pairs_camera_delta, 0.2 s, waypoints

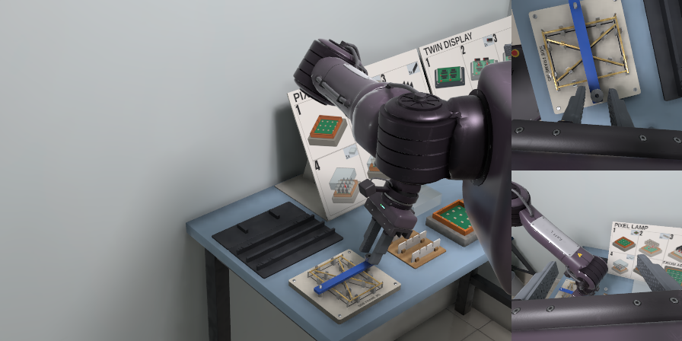R 432 -192 1343, -81 8 58, 50 -43 75, 110. L 231 165 1550, -35 86 38, -34 -49 80, 31. Base. Camera 991, 0 -86 -51

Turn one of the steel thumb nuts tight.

R: position x=-1 y=+0 z=+0 rotation rx=+0.0 ry=+0.0 rz=-0.1 | L: position x=-1 y=+2 z=+0 rotation rx=+2.3 ry=-16.5 rz=-15.3 | base forward=+0 left=+0 turn_left=+0.0
